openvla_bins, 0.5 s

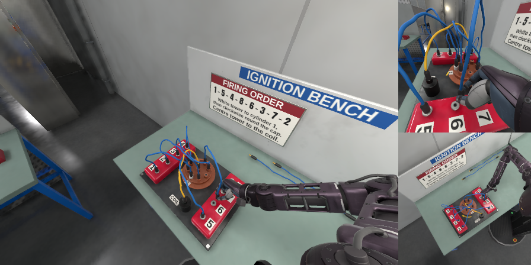R 77 252 615, -56 69 47, -28 -69 67, 4, tips 13 27 104, 13 49 105, 6 38 52, -8 34 48, -18 34 43. Base. Camera 1568, 0 -70 -72

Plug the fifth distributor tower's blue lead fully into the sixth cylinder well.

123 138 133 126 123 131 0 128 128 128 128 128 128 128 128 128 128 128 128 128 128 128 128 128 128
